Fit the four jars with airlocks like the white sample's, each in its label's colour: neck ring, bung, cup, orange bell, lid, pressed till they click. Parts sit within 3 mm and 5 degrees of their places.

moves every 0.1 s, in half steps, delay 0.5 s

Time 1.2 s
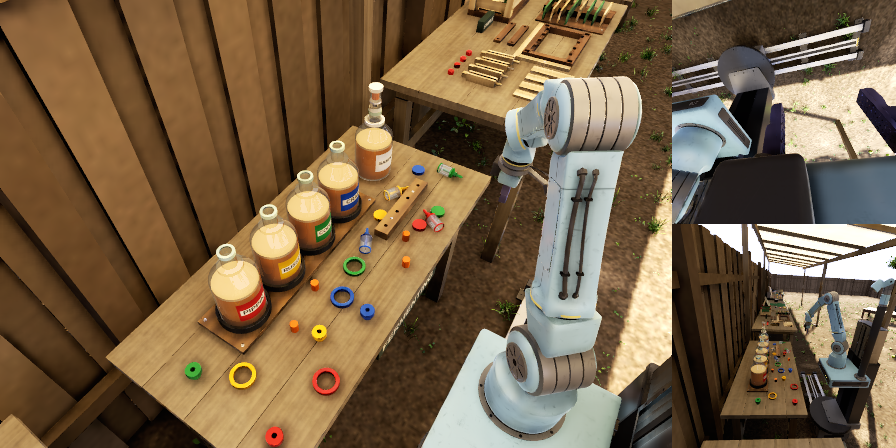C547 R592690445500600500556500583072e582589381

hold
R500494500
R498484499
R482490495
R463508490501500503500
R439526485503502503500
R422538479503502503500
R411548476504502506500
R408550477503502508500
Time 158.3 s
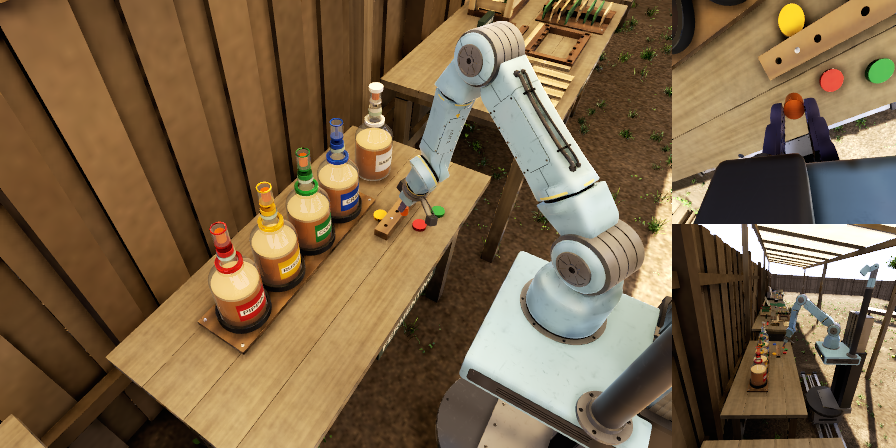C547 R538726476477594526576500565020e567599448

R452416531
R447418537500498500500
R443424538
R437430540
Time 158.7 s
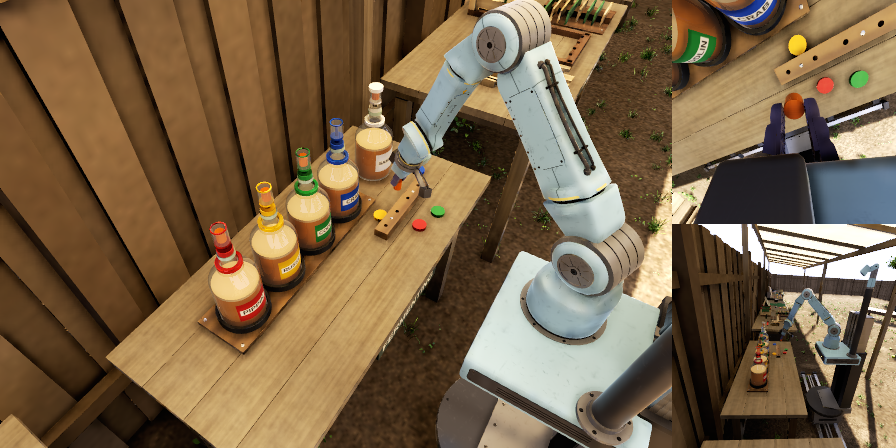C547 R532705480477594526575500566020e569586435

R431436544
R427446549
R425456550
R426470548
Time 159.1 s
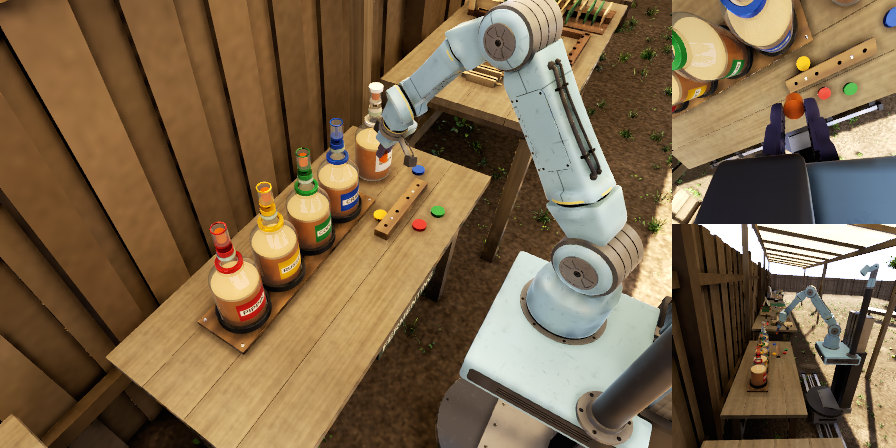C547 R521686487477594525575500566020e568581427

R434484543
R456498530
R476508517
R491508507
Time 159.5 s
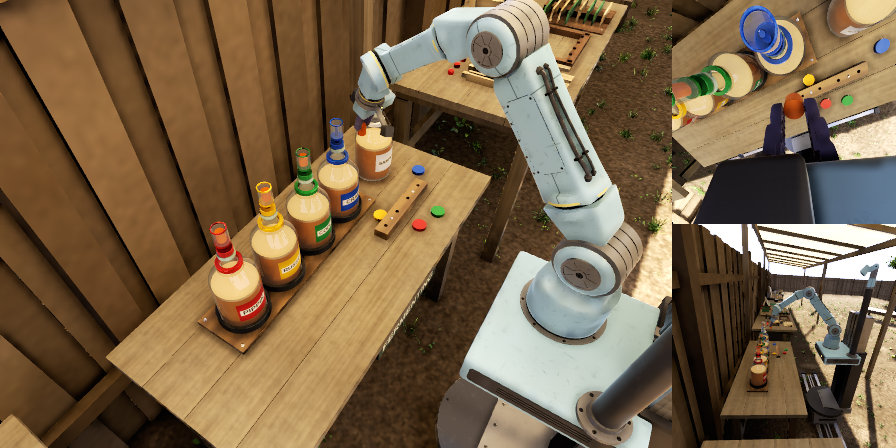C547 R507672496477594525575500567020e563585428

hold
hold
hold
R499502497
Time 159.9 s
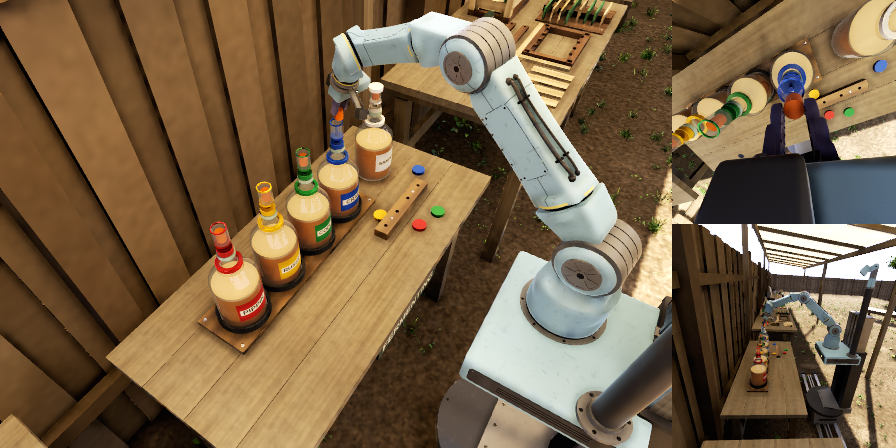C547 R493668505478594525575500567020e555594433

R497508497
R499514497
R500522500
R500524500
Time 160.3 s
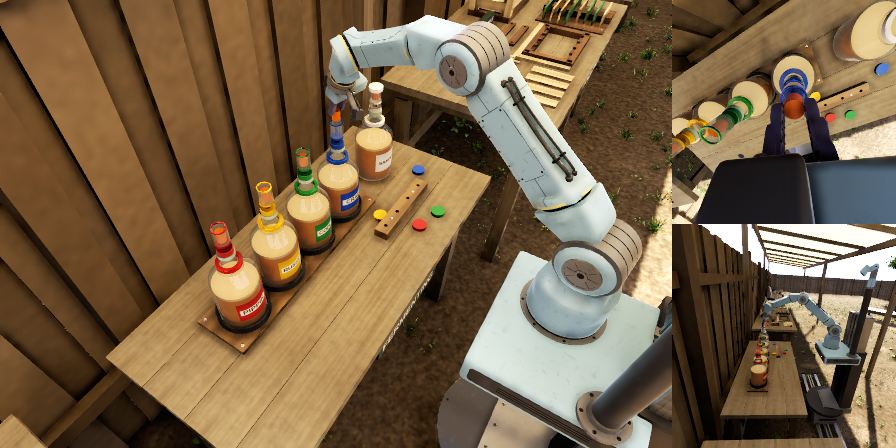C547 R492669506477594525575500567020e554596434

R500522500
R501516498
R500508500
R500504500
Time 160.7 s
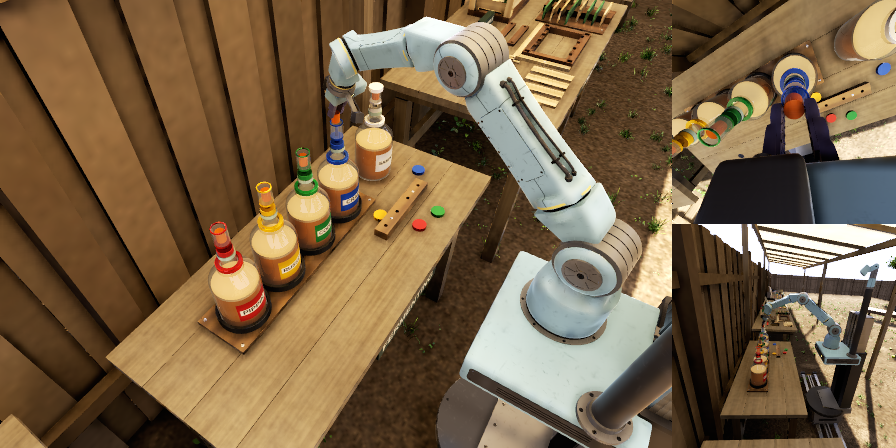C547 R492671506477594526575500567020e554596434

hold
hold
hold
R500500500500500500510
